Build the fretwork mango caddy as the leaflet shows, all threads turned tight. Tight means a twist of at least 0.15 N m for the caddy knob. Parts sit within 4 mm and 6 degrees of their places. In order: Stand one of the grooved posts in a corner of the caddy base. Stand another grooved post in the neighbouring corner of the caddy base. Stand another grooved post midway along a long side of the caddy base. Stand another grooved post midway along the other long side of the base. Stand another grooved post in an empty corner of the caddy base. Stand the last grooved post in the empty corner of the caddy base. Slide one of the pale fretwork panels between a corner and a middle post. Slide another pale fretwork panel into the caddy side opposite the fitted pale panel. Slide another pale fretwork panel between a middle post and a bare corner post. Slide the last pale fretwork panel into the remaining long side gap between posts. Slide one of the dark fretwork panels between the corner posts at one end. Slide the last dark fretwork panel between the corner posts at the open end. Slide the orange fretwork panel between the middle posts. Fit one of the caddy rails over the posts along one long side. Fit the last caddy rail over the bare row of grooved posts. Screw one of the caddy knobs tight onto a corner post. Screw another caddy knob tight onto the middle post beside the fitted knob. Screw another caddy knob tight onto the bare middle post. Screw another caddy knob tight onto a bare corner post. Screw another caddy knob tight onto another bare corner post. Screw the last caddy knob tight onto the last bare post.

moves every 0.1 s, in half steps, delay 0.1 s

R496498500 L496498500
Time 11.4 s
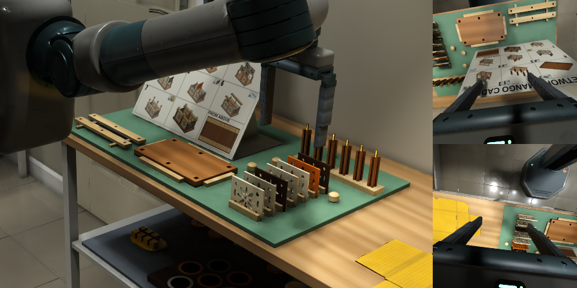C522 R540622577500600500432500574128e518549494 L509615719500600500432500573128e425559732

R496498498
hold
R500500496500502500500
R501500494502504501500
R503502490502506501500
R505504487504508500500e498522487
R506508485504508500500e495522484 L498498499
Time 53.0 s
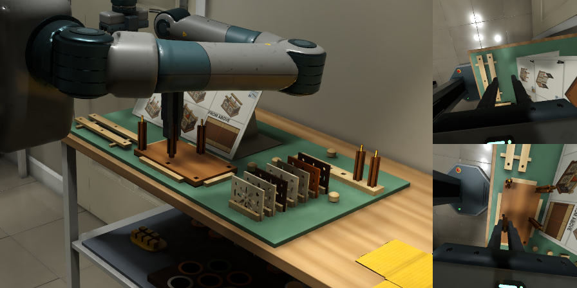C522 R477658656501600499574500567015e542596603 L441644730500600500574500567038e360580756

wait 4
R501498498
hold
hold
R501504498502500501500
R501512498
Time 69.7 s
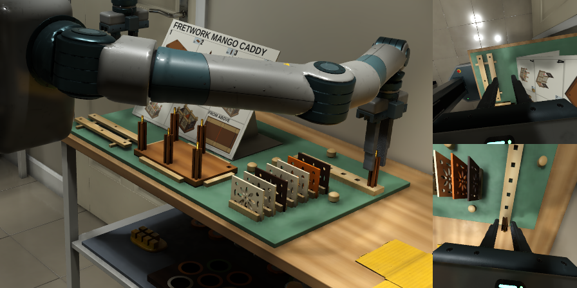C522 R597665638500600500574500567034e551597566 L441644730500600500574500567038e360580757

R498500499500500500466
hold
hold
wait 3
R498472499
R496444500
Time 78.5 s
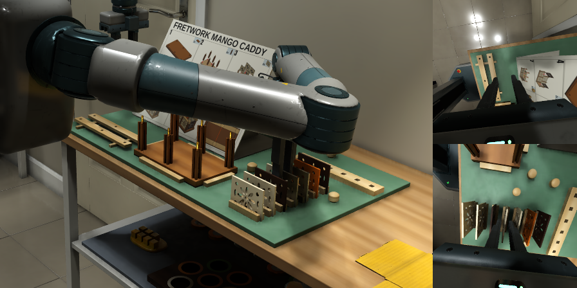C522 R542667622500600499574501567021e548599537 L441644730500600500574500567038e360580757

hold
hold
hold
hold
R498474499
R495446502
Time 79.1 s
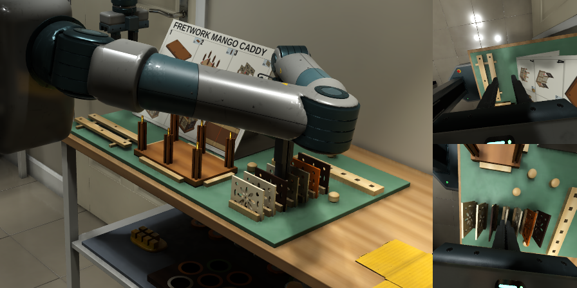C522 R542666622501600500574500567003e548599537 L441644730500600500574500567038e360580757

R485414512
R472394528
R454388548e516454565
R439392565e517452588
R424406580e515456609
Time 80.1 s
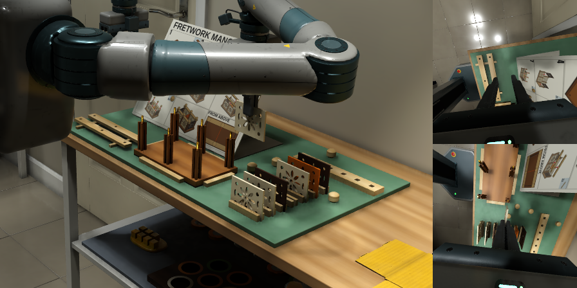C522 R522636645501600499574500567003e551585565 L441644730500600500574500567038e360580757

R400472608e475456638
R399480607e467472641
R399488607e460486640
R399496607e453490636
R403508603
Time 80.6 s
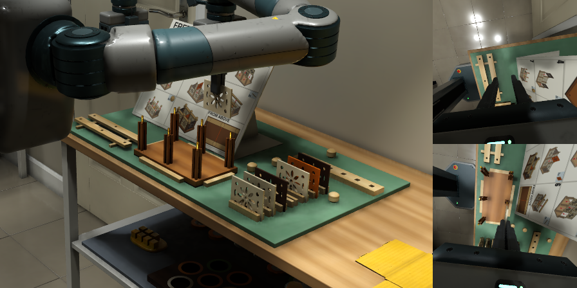C522 R503631666501600499574500567003e546577592 L441644730500600500574500567038e360580757

R409520597
R428530577502498501500
R447536553
R472528528
R487516511502500501500
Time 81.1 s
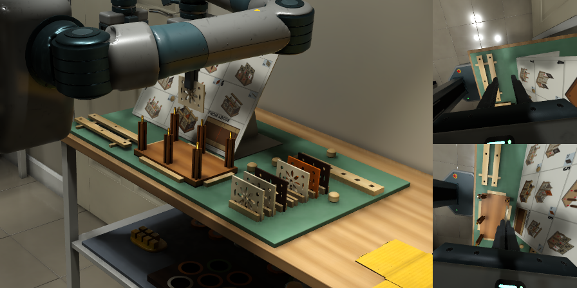C522 R487637683501600499574500568003e536579615 L440644730500600500574500567038e360580757

hold
hold
hold
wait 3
R501498494
hold
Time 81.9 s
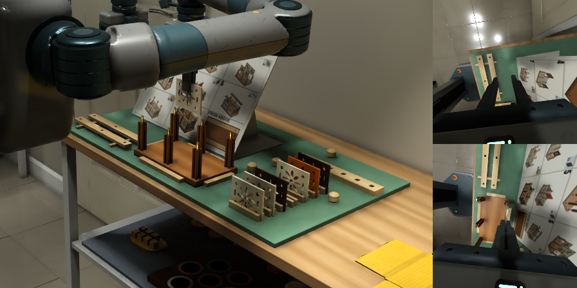C522 R487638684500600499574500567003e536579616 L441644730500600500574500567038e360580757

hold
hold
hold
R500510496
R500522496
R500532496
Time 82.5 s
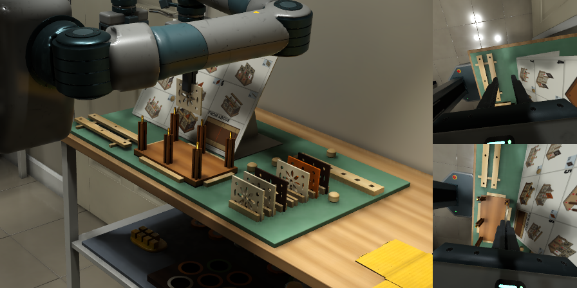C522 R487638684500600500574500567003e536579616 L441644730500600500574500567038e360580757

R499534497
R499534497
R499536497
R499548497
R501562498503500499500
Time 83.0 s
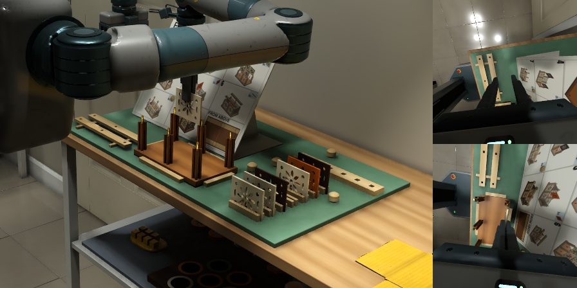C522 R487645683500600499574500567003e537584615 L441644730500600500574500567038e360580757

R499574497
R499578497
R500568496
R499554497
R501532498
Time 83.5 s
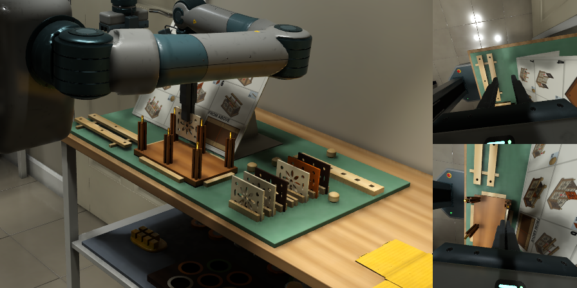C522 R487658683500600500574500568003e537592615 L441644730500600500574500567038e360580757

R499518497
hold
hold
hold
hold
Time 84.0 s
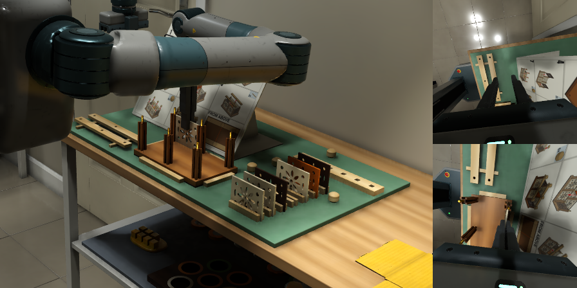C522 R487663683501600500574499568003e537595615 L441644730500600500574500567038e360580757

R499498497499500502517
hold
hold
hold
R499494497
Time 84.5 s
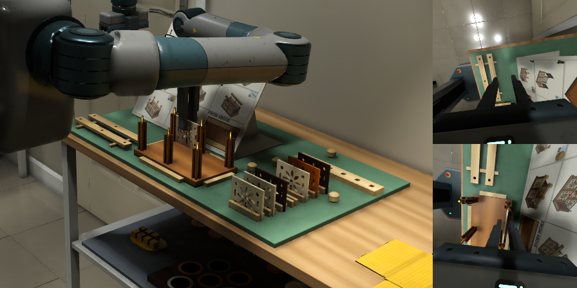C522 R487663683500600500574500568020e537595615 L441644730500600500574500567038e360580757

R501474498
R503450495
R508426480
R518416457
R532424426
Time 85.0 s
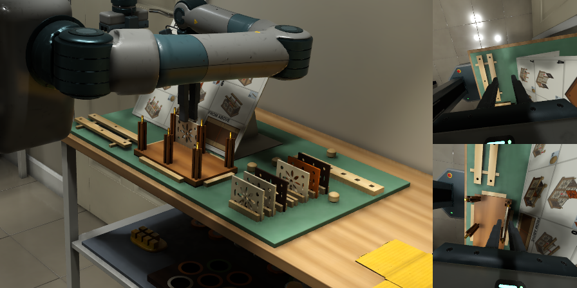C522 R487655682500600500574500567020e537592614 L441644730500600500574500567038e360580757

R545440397500500500503
R554462377e552478380
R556478367e550486366
R558492363e546496357
R559500362e536504354
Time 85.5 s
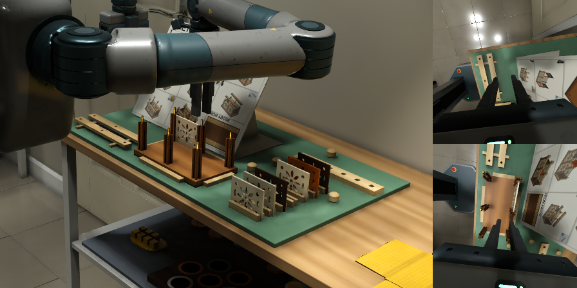C522 R496646662500600501574499567023e545585596 L441644730500600500574500567038e360580757

R559506362e530510349
R559512362e521514344
R558516363e512512339
R558520363e502512334
R557524365
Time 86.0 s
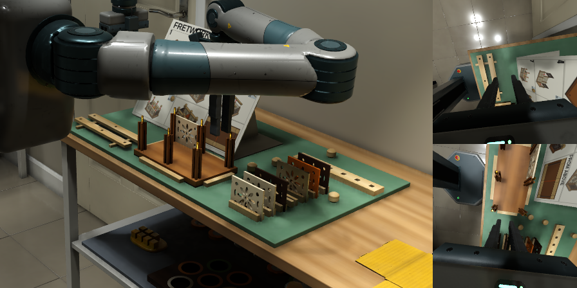C522 R508648636500600501574500567023e551586566 L441644730500600500574500567038e360580757

R556526367
R556530371
R553534379
R542534398
R532532422
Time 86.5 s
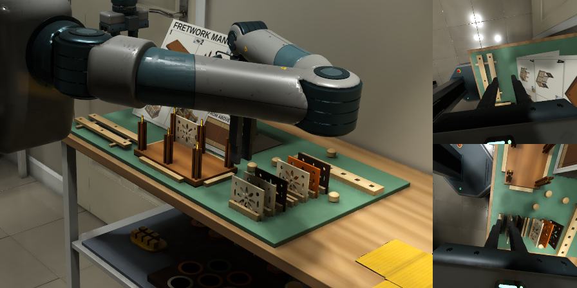C522 R519654611500600500574500567023e547589533 L441644730500600500574500567038e360580757

R518522453
hold
hold
hold
hold
hold
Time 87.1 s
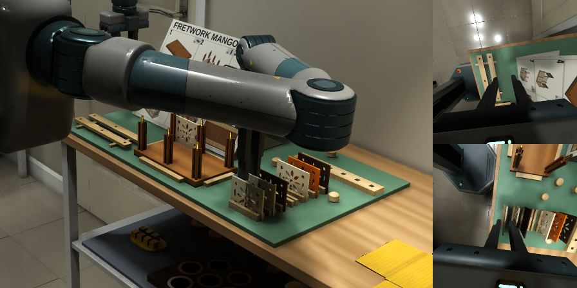C522 R523657603500600500574500567023e543591520 L441644730500600500574500567038e360580757

hold
hold
R497498501
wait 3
R497520501
R497540501
R497552501
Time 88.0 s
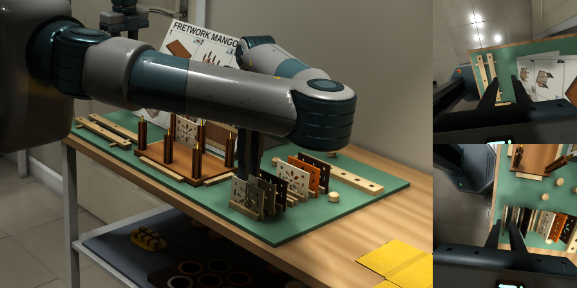C522 R522659603500600500574500567023e543591521 L441644730500600500574500567038e360580757

R497550501
R500534500
Re501504503
R498506499
R498502499501500498477
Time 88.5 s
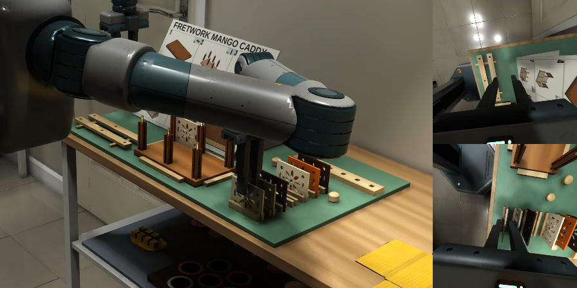C522 R522667603500600500574500567023e543594521 L441644730500600500574500567038e360580757

hold
R498498499
hold
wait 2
R498474499
R497446501
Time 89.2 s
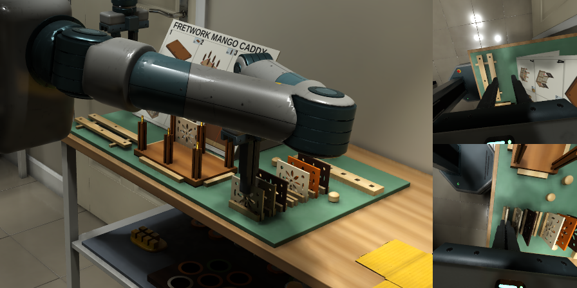C522 R522667603501600500574500567003e543594521 L441644730500600500574500567038e360580757

R491412509
R479392518
R462386539e525450565 Le504502500
R444390559499500502500
R428406577
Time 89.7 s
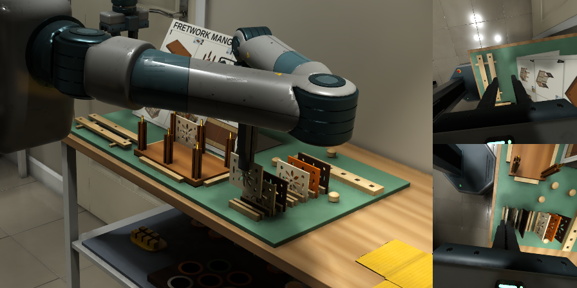C522 R520652606501600501574499567003e545589525 L441644730500600500574500567038e360580757

R416424591
R408442598e524460669
R405454604e514462675
R402466604e503464675
R401474606e491468676 Le501494498
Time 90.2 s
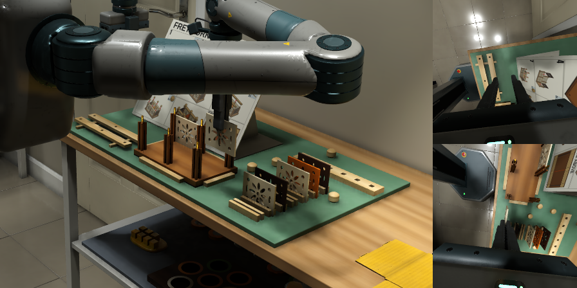C522 R505637623500600500574500567003e551580553 L441644730500600500574500567038e360581757

R400482608e481476673
R400490608e469478671
R399496607
R399502607
R402508604
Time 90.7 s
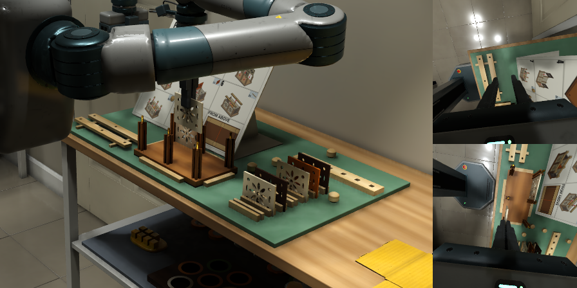C522 R486634645500600499574500567003e547574588 L441644730500600500574500567038e360580756

R408514598
R423518582
R443520561
R465516536
hold
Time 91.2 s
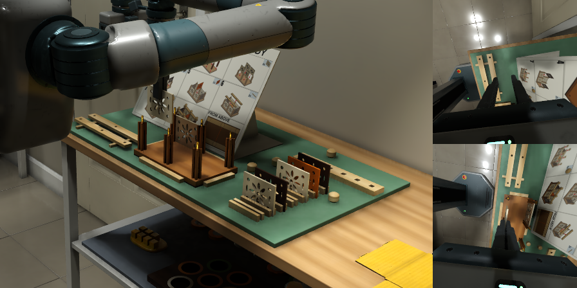C522 R469636664500600499574500567003e537574613 L440644730500600500574500567038e360579756

hold
hold
hold
hold
hold
hold
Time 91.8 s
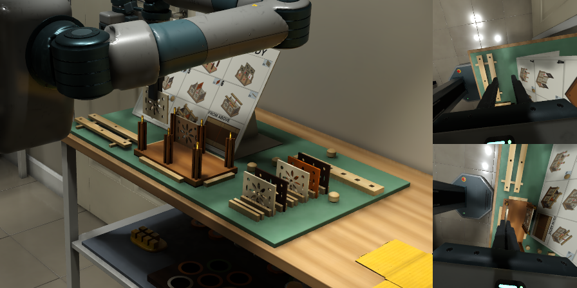C522 R467638666500600500574500567003e535575616 L441644730500600500574500567038e360579756

R502498496
hold
hold
R500498496
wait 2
R499510497
R499524497
R499534497
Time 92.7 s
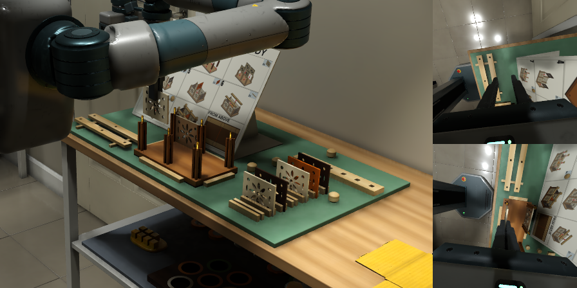C522 R468638666500600500574500567003e536575616 L441644730500600500574500567038e360580756

R499536497
R499534497
R499536497
R499548497
R500564496e499540502
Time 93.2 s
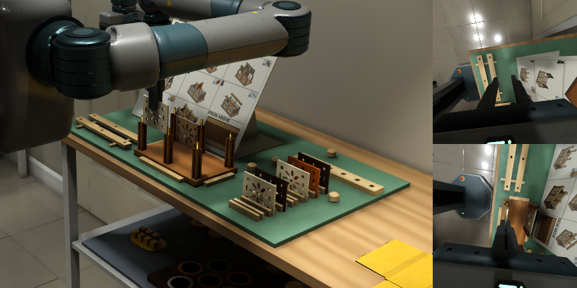C522 R467645666500600500574500567003e536580616 L441644730500600500574500567038e360580756

R500576496
R499578497
R499568497
R499554497
R499532497
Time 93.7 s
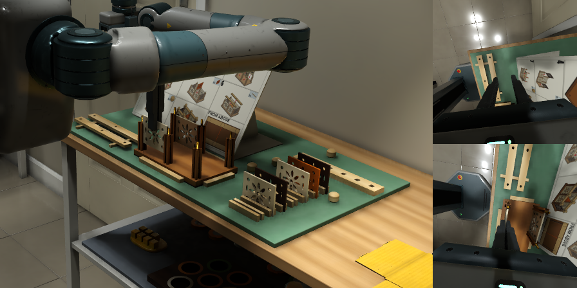C522 R467659666500600500574500567003e536589616 L441644730500600500574500567038e360580756

R499516497
hold
hold
hold
R499500497500498500517
hold
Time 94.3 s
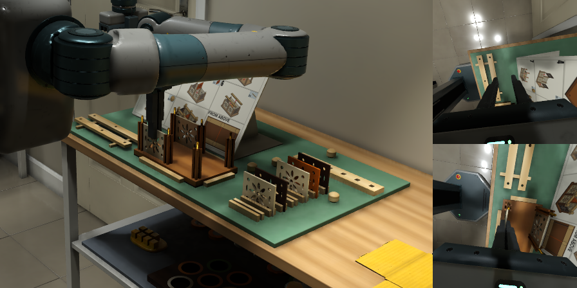C522 R467663666500600500574500567003e536592616 L441644730500600500574500567038e360580756

hold
R499500497500500500500
hold
hold
R501484498
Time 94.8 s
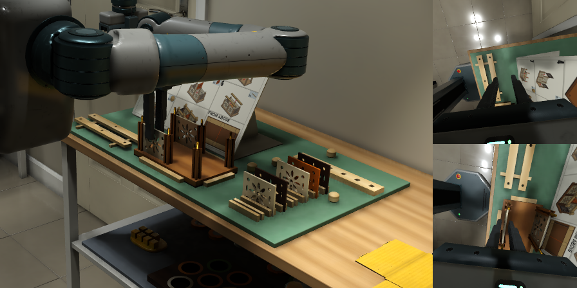C522 R467663666500600500574500568020e536592616 L441644730500600500574500567038e360580756

R501460498
R511434492
R526416484
R554416470
R586430457
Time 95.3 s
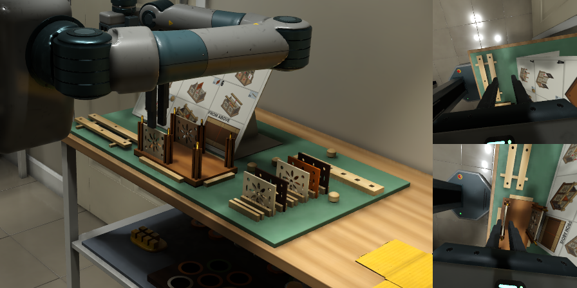C522 R470653665500600500574500568020e537587615 L440644730500600500574500567038e360580756

R610452445500500500503
R626474437e552484367
R632490434
R635502433
R634510435
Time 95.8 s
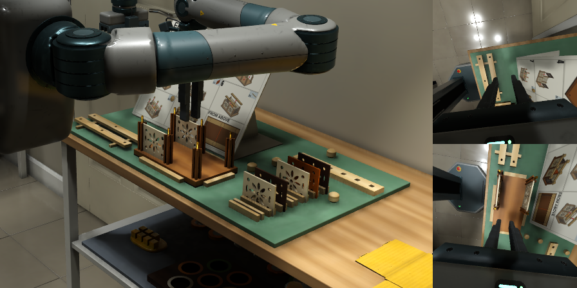C522 R491646654500600500574500568023e546581593 L441644730500600500574500567038e360580756

R636516436
R636520436
R634524435
R632526434e503516386
R634528435e500512389
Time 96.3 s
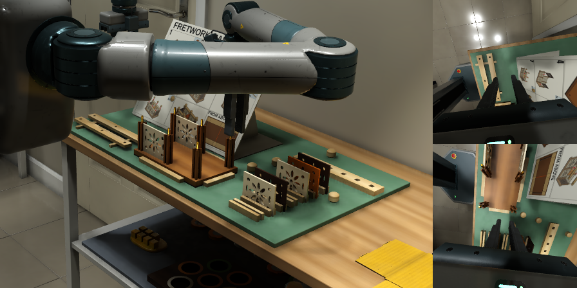C522 R518650642500600500574500568023e551585566 L441644730500600500574500567038e360580756

R631528436
R626530437
R613528444
R592524454
R564516468
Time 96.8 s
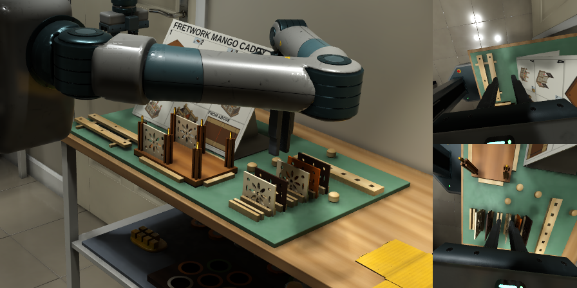C522 R543656630499600500574500568023e550588547 L441644730500600500574500567038e360579756

R537508481
hold
hold
hold
hold
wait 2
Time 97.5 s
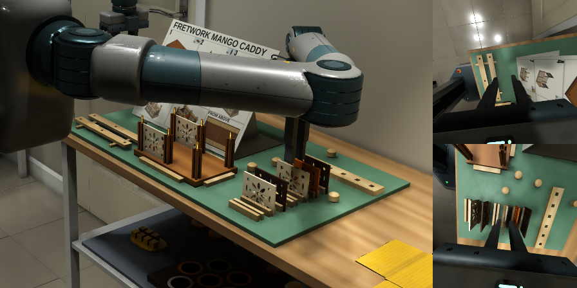C522 R549657627500600500574500568023e549589542 L441644730500600500574500567038e360579756

R496498503
hold
hold
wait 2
R498520499500502500500
R498540499
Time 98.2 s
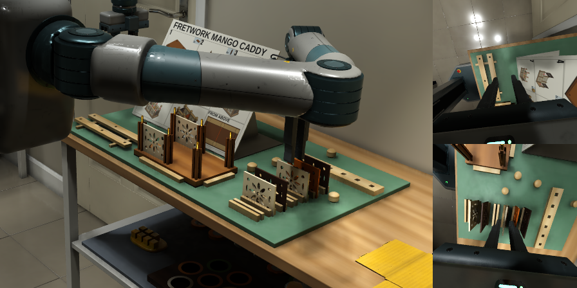C522 R549657628500600500574500568023e549589542 L441644730500600500574500567038e360579756

R498554499
R498552499
R498536499
hold
hold
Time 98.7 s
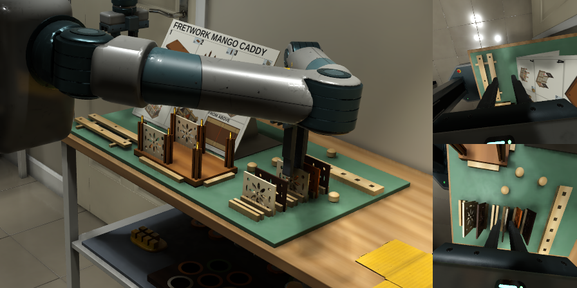C522 R549666628500600500574500567023e549593543 L441644730500600500574500567038e360579756

R498500499500500500477
hold
hold
hold
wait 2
R498474499
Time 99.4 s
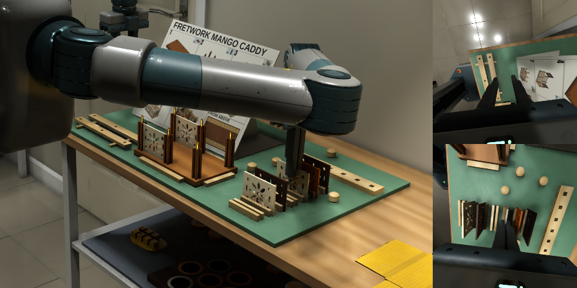C522 R549667628500600500574500567003e549593543 L441644730500600500574500567038e360579756

R497448501e502476501
R487416507e503462511
R473396517e506454523
R452390536e506450544 Le504502500
R432394552
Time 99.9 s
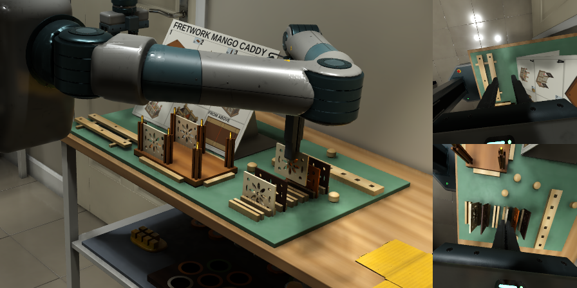C522 R547654629500600500574500567003e550589543 L441644730500600500574500567038e360579756

R415408566
R405420574
R397434579
R394446582
R392456585e491468620
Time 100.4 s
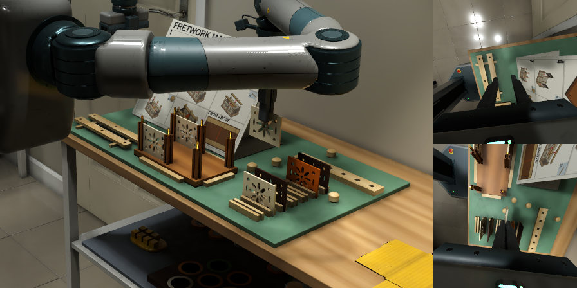C522 R530638643500600499574500567003e551580559 L441644730500600500574500567038e360579756

R391468587e486468621
R392484585e480478623
R396498581
R417516563
R441528544
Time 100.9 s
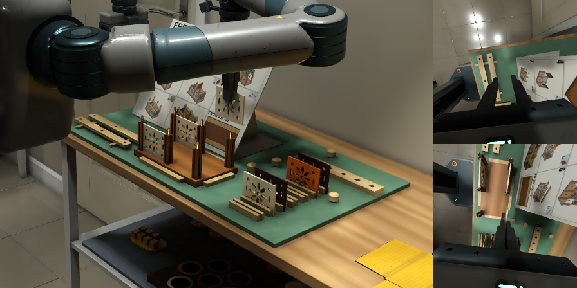C522 R508634661500600499574500567003e547574587 L441644730500600500574500567038e360579756

R468526522
R485516508
hold
hold
hold
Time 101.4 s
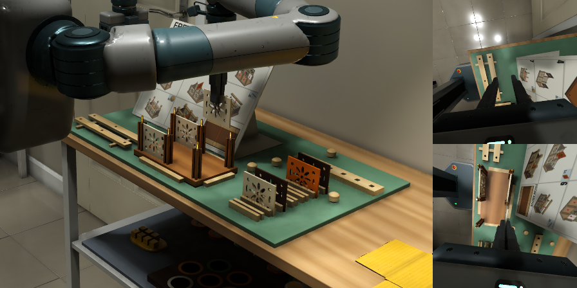C522 R504638664500600500574500567003e546576591 L441644730500600500574500567038e360579756

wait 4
R500498496
hold
hold
R501512498501498498500
R501524498
R501534498
R499534497502498501500
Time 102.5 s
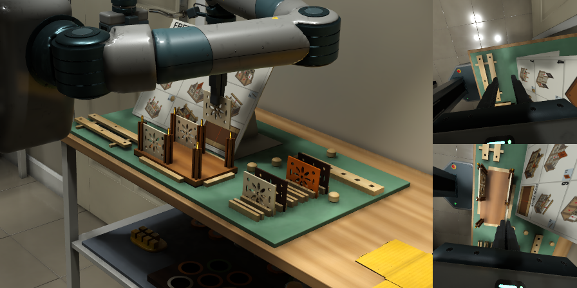C522 R505639664500600500574500568003e547577591 L441644730500600500574500567038e360579756

R499534497
R499536497
R499548497
R501562498
R501576498
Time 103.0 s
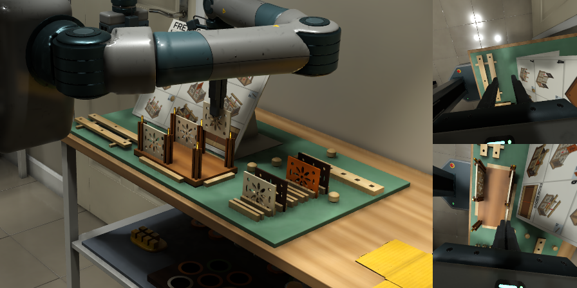C522 R505648664500600500573500568003e547584590 L441644730500600500574500567038e360579756

R499580497
R499570497
R499554497
R499532497
R499516497
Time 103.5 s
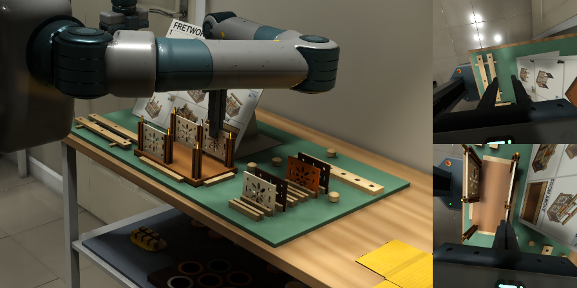C522 R505661664500600500573500568003e547591590 L441644730500600500574500567038e360579756

hold
hold
hold
R499502497500500500517
hold
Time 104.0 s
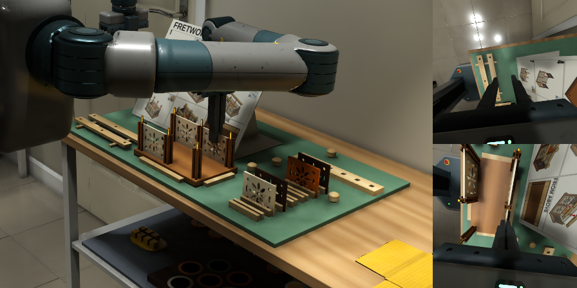C522 R505663664501600500573499568003e547592590 L441644730500600500574500567038e360579756

hold
hold
R498484499
R499462497e502472501
R503436490
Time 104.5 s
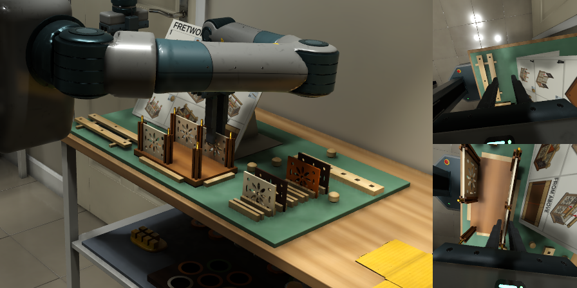C522 R505663664500600500573500568020e547592590 L441644730500600500574500567038e360579756

R509416478
R520414454
R532428422
R544452394
R553474379
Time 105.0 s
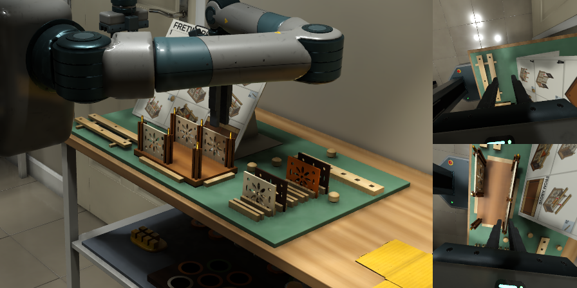C522 R507649659501600501573499568020e549584584 L441644730500600500574500567038e360580756

R557494370e514498354
R557508370
R557518370
R555526370
R553532374
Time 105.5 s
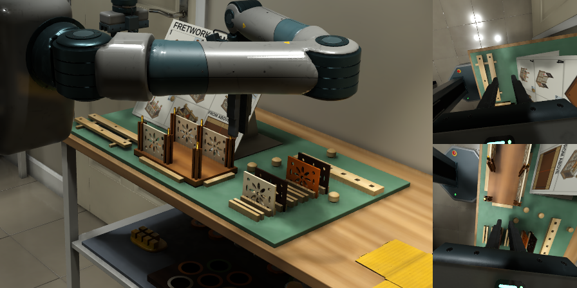C522 R518648635500600501573499568020e551583556 L441644730500600500574500567038e360580756

R552538380
R543542396
R534540418
R522532446498502499500
R511520470
